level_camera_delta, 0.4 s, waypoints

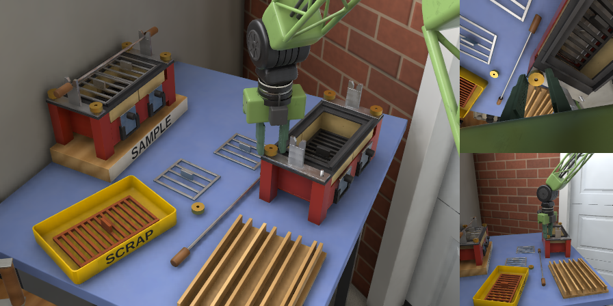R 89 672 892, 0 100 0, 99 0 17, 33. Base. Camera 797, 1 60 80, 100 -1 0

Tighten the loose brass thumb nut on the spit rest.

R500500500500501500467 B500500500
